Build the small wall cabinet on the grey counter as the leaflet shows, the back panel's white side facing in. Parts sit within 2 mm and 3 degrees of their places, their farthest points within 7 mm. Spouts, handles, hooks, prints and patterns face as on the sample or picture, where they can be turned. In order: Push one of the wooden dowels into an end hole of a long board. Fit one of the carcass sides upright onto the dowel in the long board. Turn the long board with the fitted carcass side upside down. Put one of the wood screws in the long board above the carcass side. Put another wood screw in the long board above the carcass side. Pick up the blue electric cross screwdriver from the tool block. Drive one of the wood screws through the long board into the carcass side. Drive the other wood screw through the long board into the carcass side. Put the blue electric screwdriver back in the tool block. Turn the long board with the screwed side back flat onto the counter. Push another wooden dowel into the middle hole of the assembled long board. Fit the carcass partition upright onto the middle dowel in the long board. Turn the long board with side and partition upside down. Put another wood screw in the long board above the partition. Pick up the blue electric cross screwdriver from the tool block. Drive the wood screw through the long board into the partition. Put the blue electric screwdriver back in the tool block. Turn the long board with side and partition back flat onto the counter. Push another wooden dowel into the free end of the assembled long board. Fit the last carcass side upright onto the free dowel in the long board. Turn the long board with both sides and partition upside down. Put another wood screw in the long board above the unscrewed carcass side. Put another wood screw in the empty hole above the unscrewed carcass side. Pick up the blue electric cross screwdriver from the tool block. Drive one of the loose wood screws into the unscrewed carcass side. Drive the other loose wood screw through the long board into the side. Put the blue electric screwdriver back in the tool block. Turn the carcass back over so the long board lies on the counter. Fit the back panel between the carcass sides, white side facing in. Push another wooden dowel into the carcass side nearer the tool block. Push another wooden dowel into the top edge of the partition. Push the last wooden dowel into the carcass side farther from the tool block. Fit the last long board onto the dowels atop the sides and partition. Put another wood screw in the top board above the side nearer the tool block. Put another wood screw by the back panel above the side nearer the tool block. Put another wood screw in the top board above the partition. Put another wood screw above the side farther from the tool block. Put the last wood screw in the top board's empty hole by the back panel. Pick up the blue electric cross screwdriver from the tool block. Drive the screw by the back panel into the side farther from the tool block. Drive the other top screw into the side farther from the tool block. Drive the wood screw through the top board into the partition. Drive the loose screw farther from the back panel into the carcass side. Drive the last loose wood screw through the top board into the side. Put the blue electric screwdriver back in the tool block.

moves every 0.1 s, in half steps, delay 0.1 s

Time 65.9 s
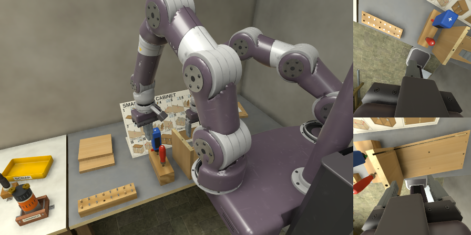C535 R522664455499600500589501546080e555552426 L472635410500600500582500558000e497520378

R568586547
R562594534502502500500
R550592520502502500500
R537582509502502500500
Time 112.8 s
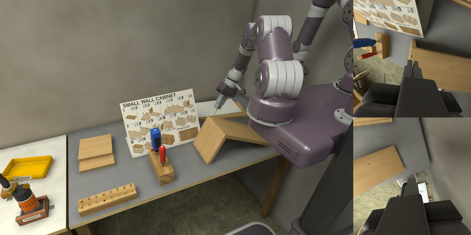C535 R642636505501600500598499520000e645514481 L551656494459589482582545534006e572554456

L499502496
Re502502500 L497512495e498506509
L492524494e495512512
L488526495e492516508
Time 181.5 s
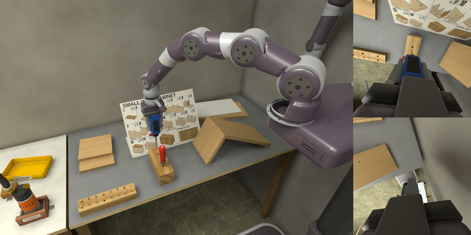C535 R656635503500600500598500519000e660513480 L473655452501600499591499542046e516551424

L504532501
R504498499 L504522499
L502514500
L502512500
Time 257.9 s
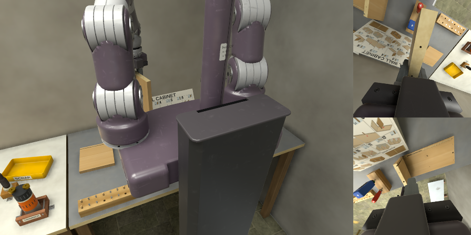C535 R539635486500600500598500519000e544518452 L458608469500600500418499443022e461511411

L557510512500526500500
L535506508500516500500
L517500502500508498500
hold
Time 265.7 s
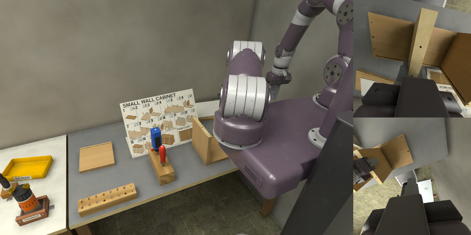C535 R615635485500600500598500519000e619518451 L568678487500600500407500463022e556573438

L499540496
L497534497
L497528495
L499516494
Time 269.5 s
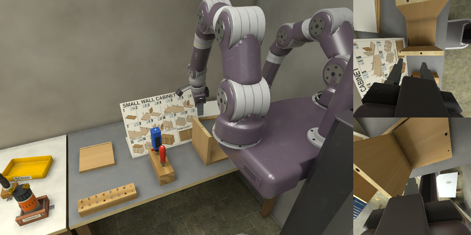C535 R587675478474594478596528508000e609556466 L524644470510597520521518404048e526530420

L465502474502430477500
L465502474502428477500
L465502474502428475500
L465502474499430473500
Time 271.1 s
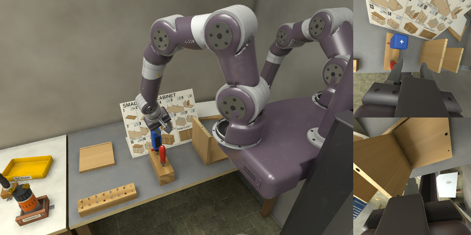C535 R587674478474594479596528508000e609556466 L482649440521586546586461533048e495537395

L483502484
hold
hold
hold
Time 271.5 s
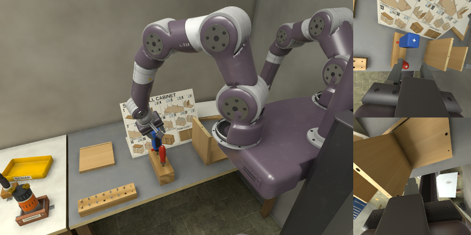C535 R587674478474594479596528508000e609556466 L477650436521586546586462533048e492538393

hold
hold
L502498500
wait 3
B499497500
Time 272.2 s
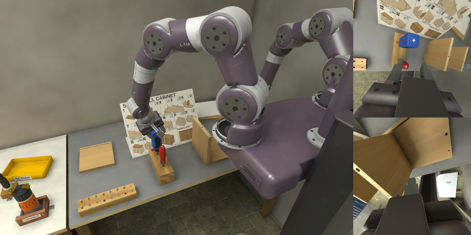C535 R587674478474594479596528508000e609556466 L478650436521587545586462533048e492538393

B498486500
B496472500
B494459500
B492449500
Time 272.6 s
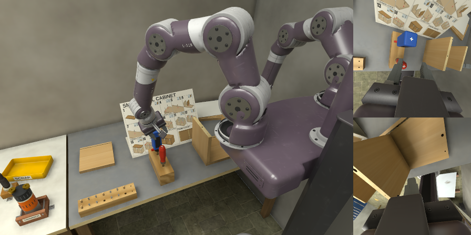C535 R591674479475594479596527508000e615556467 L481651437521586546586461533048e498538394

B491443500
L504498499 B491442500
B492445500
B493453500
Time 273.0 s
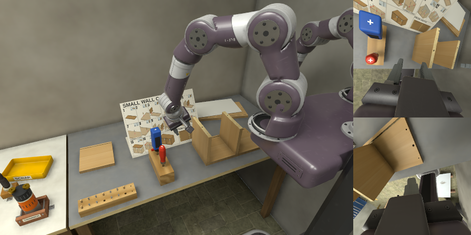C535 R616675485474594478596528508000e638556473 L508650443520587545587462533048e521538400

B495464500
B496477500
B498491500
hold
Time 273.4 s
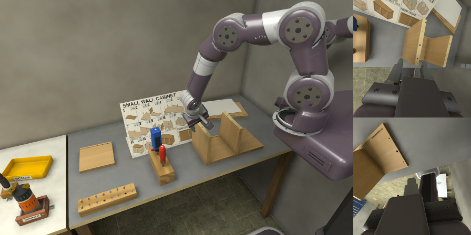C535 R633675490474594478596529508000e654556477 L524650448520587545587463533048e537538404

hold
hold
hold
hold
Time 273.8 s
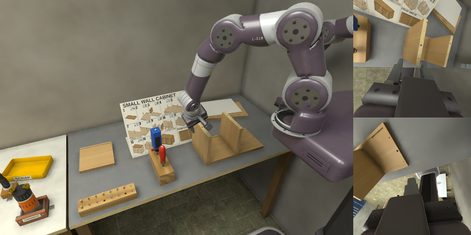C535 R631674489474594479596528508000e654556477 L522651447521587546586462533048e537538404

hold
hold
hold
hold
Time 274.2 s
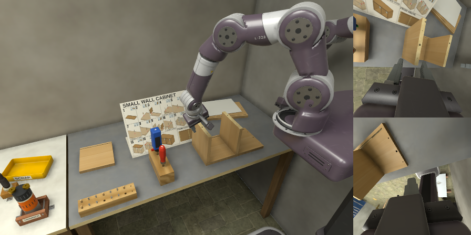C535 R632675489474594479596528508000e654556477 L523650447521587545587462533048e537538404

R495510497 L502506500500500500460
R489524497 L505512503500500500460
R480542495 L505516505500502500470
R473554492500502500500 L503516505
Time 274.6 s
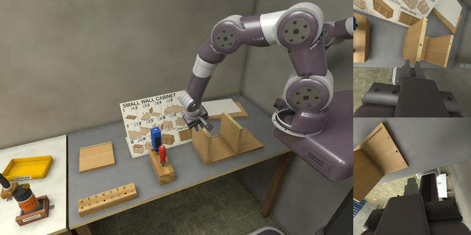C535 R630677489474594478596528508000e653559477 L523652448521587545586462533006e537539405

R471556493 L502512501
R474550494 L502508500
R482534494
R493518496502502501500
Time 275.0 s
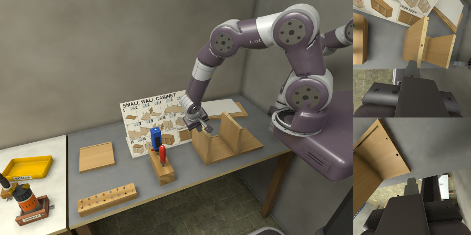C535 R624689488474594478596528507000e648571477 L523655449521587545587462532000e536542406

R498506499
hold
L502498500
hold
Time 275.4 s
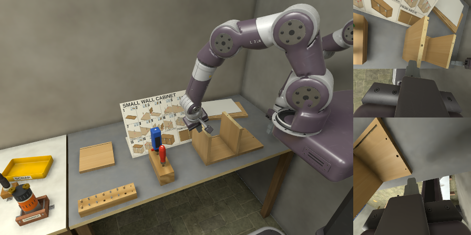C535 R623692488474594479596528506000e647573477 L523655448521587545587462532000e536542406

hold
hold
R501502498 L504508499
R502506500 L504522501501500498500
R500512500 L505542503500500494500
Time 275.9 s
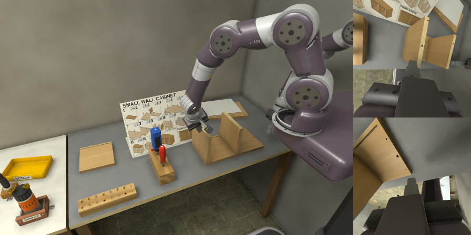C535 R623692488474594479596528506000e647573477 L524656449521587545587462532000e536543406

R498516500 L503558503502498493500
R496520501 L505568505502498491500
R498522500 L507574504502498491500
R498522500 L507576504502498491500
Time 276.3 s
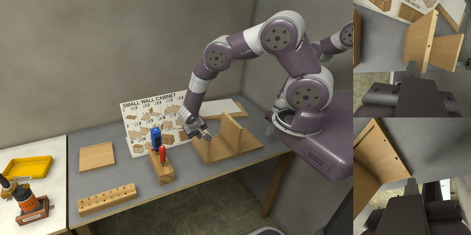C535 R622696488474594479596528506000e647577477 L524668450526585546584457532000e532555408

R500522500 L507576504502498491500
R498522500 L507574504502498491500
R499520502 L507574504502498491500
R498522500 L507576504502498491500
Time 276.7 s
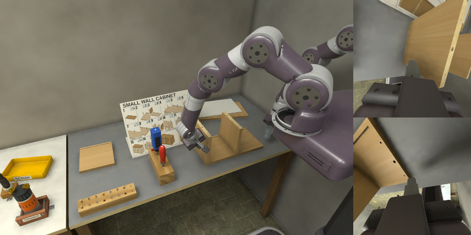C535 R621701489474594479596528506000e646583476 L526685451532582547580450532000e529573409

R499522502 L505574505502498491500
R499520502 L505568505500496492500
R499516502 L507558504500496494500
R500510500 L505540503501498496500
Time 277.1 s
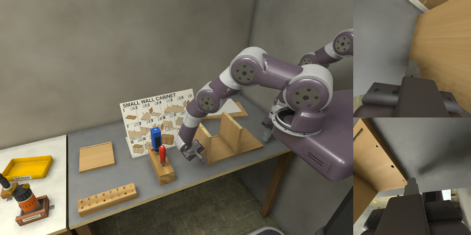C535 R620706489474594479596528506000e646588476 L527702452538579548575443533000e529592409

R502504500 L502520500
L502508500
hold
hold
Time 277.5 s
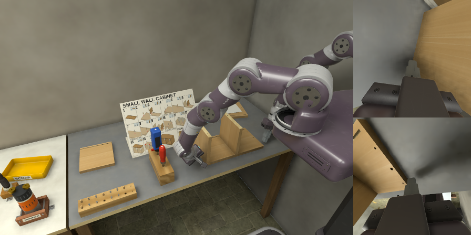C535 R620707490474594479596528506000e646590476 L527708453540578549574442534000e530600408

hold
hold
R499506496 L504504499
R497514495 L506510499
R494518493 L510516499
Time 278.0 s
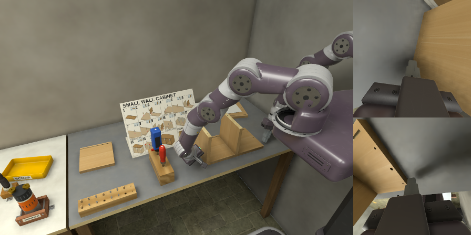C535 R620708489474594479596528506000e646591476 L527708453539578549574442534000e530601408

R490518494 L513518503
R488510493 L517510504
R487504491 L517502504
R486504493 L516502504
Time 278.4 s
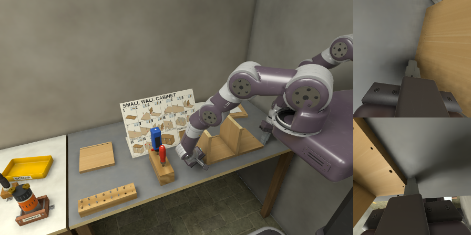C535 R618711488474594479596528506000e645594474 L530712453539578549574442534000e532604409

R488504493 L518502506
R488504495
L516502504501500496500
L516502504
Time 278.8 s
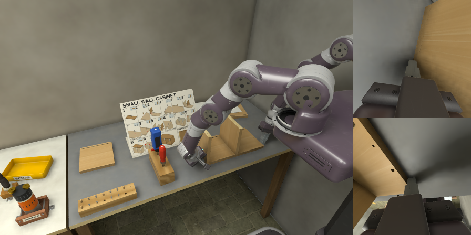C535 R617711488475594479596527507000e643594474 L530712454538579548575443534000e532603409

hold
R490504494
R492498492499502504500 L517496502
R493492487498502507500 L520490497
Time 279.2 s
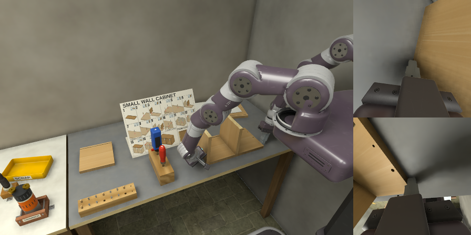C535 R617711488475595479596527507000e643594474 L530712454538579548575443534000e532603409

R497478480496502509500 L524476488
R503466472495502512500 L531466476
R507460461494502516500 L537460468500500494500
R509458454492502518500 L543458458498500492500
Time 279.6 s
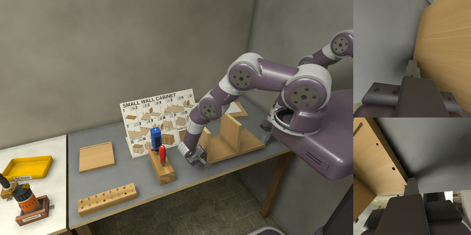C535 R618707485470593478595532506000e645590474 L531707451537579548575444535000e532598409

R510458450491502521500 L546458455
R512458448489502521500 L548458453498502492500
R512458448490502519500 L548458453
R513458445492502517500 L547458451499500490500
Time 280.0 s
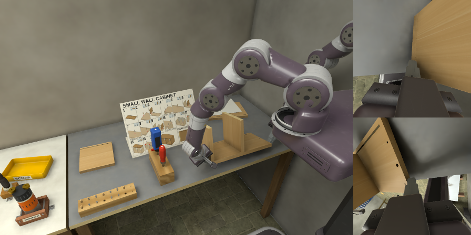C535 R622698476459588474590543504000e651583472 L535698441537581547575445537000e531586405

R512458443493502512500 L547460451499500490500
R514458441494500510500 L549460450
R513458445 L548460453500500492500
R511458452 L546460460498500492500
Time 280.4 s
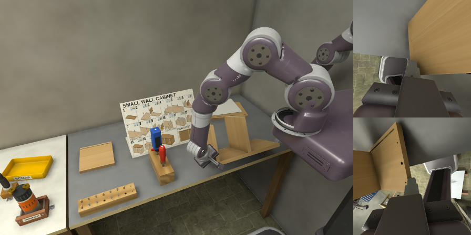C535 R626690466455585472588548503000e656575469 L540690431537581546574444538000e530576399

R502456468 L539456474
R495456487 L530456495
R485462508 L519462518504502493500
R479470524 L510470532
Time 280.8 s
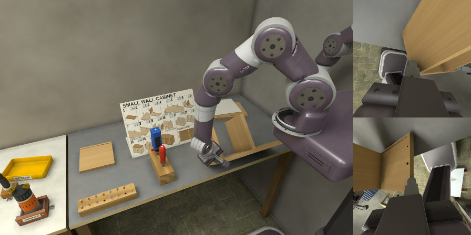C535 R628681462455585472588548503000e658566466 L542681427537581545573445539000e531566396

R475478531 L506476540
R473484534 L504482542505502495500
R475490531 L503488538
R476496529 L505494536
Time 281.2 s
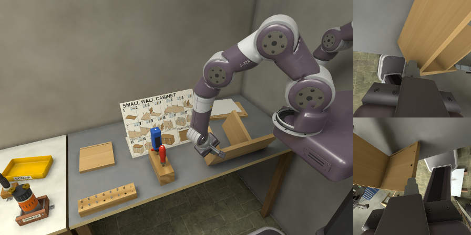C535 R624676471454584471587548503000e656561470 L539676436538580546573443538000e532562401

R476500529 L504498534503500497500
R476504529 L504502534
R476506529 L504504534503500497500e495510522
R478508528 L502506534e493508522
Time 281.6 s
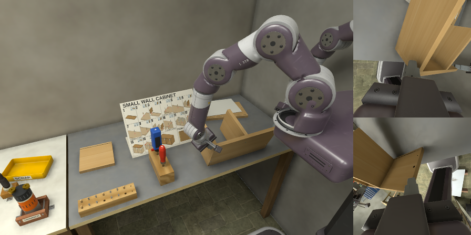C535 R622674477454583470587549503000e655562472 L537674442538579548574443537000e532562404

R478510528 L504506532
R477510524 L503506530501500498500
R482510517 L508506523
R487510505 L511506512
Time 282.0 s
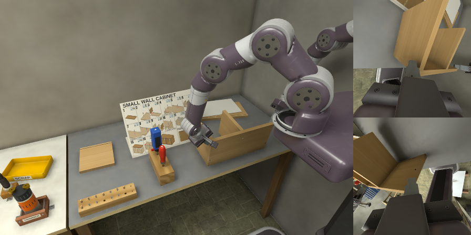C535 R619674484453583470587549502000e654563475 L534674449537579549573442536000e531563408

R489508497
R492508492
hold
hold
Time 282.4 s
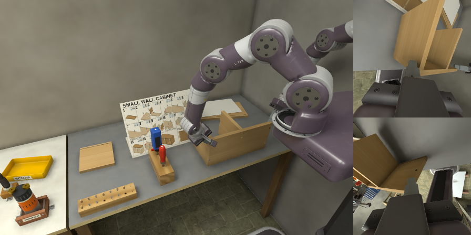C535 R619674485453583471587549502000e654563475 L533674450537579550573443536000e531563409

R496508493 L513504495
R501508496 L508504492
R508510500502502501500 L499508490
R513518501509500504500 L493516489502502500500
R510544499523500509500 L489540497507502502500
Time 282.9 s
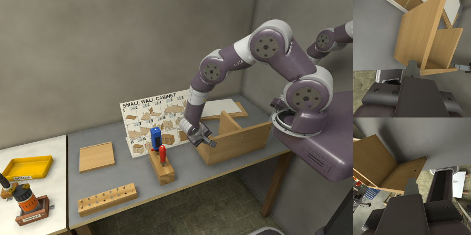C535 R620674486453583471587550502000e655564475 L533675449538578549573442536000e530564408

R507562502533502514500 L492562502509502504500
R506560499532502513500 L497564503509500504500
R506544500525500508500 L499546502
R504522501514500505500 L500524500503498503500
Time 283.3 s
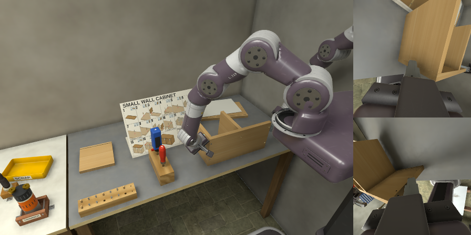C535 R621686486446583487582555512000e658574470 L531686449538576553574441532000e529577407

L502506500
hold
L502498500500500500500
hold
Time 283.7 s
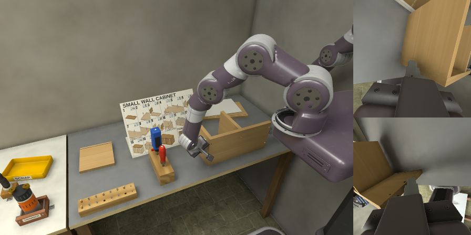C535 R621689486444583492581556516000e659577468 L531689450536576554575442532000e529580406

R501500498
hold
L501498498
R502498500
R500498500 L501498504500502500500
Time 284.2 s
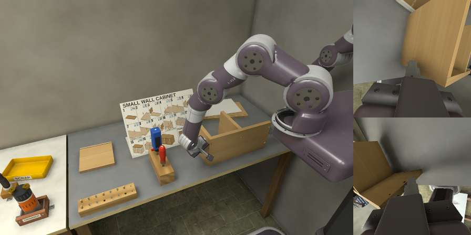C535 R621689486444583492581556516000e659577468 L531689450536576554575441532000e529580406

R497498503502502501500 L501498510
R492500502 L505496513
R488500501500502500500 L509496512
R487498497 L513498509
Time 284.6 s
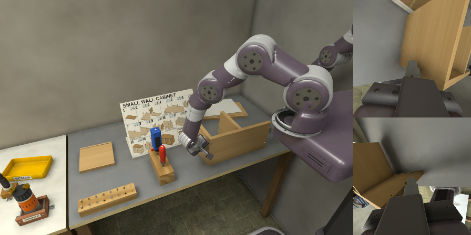C535 R620689487444583493581556515000e659577467 L531689452537576554575441531000e529580408

R488498493 L516498506
R486498493 L518498506502502500500
R485498491 L521498503
hold
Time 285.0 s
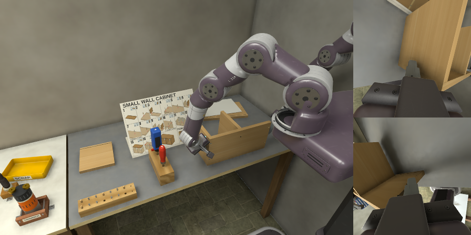C535 R618689487445584494582555515000e657576467 L531689453535576554576443531000e531579409

hold
L523500502
hold
L523498502
R490494492 L523494500
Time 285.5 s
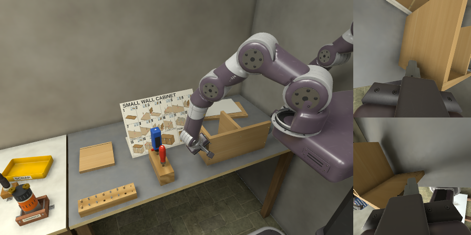C535 R618689487446584494583554516000e657576467 L531689453535577554577444531000e531579409

R490488492 L523488500
R490476492 L523478500
R492466492 L522468498
R491458490 L524460496
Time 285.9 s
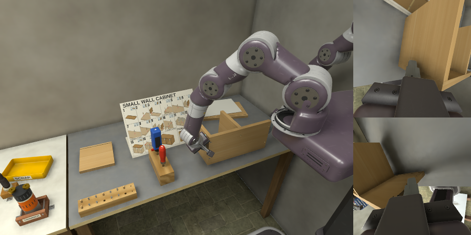C535 R618687487446584494583554516000e657574467 L531687453535577554577444531000e531577409

R491452490 L523454494
R493448487 L523450494500502494500
R494444485495500505500 L525448492498502492500
R494442483490500502500 L525446492496500491500
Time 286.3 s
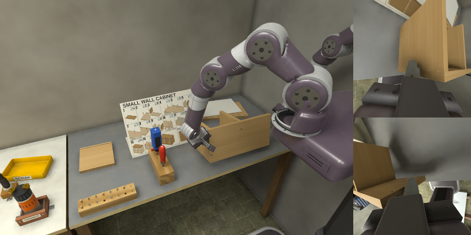C535 R619678486446584494583554516000e657565465 L532678452535577553577444531000e531567408

R494442485488502501500 L526446489491500488500
R494444483482502501500 L526448487484502485500
R493448481475500498500 L525452485480502485500
R493458481472500497500 L524462488477500483500
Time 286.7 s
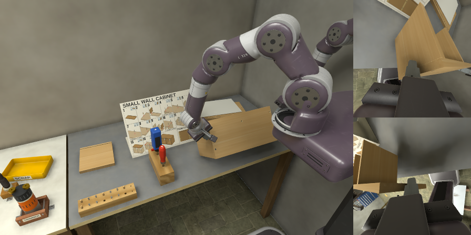C535 R620665483449585486585553509000e657551467 L533665449538581545574444537000e532552409

R494468483474500496500 L524472490477500483500
R494480485481500499500 L523482494484500485500
R493488489490502501500 L522488498493500489500
R492494492494502501500
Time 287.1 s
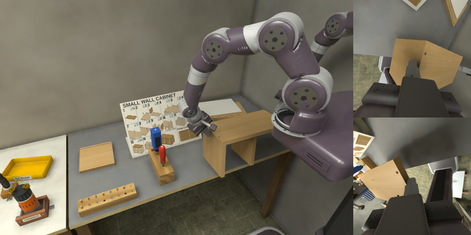C535 R621660482454585474587549503000e656548469 L534661447543584533571446546000e532548411

L518494499
hold
hold
hold
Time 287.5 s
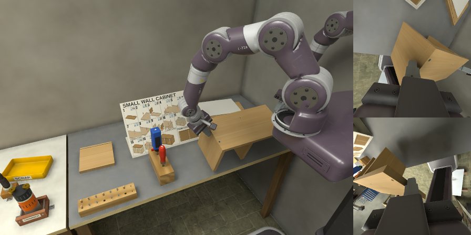C535 R620659482455585473588548502000e655548470 L534661447543584532571446546000e532548412

hold
hold
hold
R489498499 L515498509
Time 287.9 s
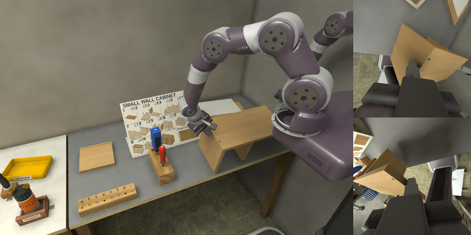C535 R620659482455585473588548502000e655548470 L534661447543584532571446546000e532548412

R485500508 L511500518
R480504519 L505504530
R478508528 L502508534
R481512523 L505512530
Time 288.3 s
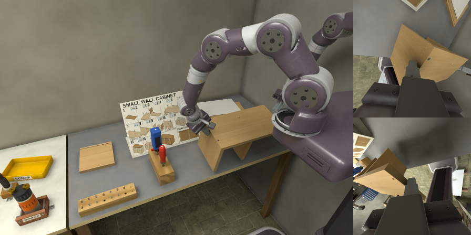C535 R619660485455585472588548502000e655550471 L533662450543584532571446546000e532550414

R485514512 L509514520
R485516508501502506500 L512516515505500495500
R486516510506502509500 L510514516510500498500
R480516519509502510500 L507512527516498500500
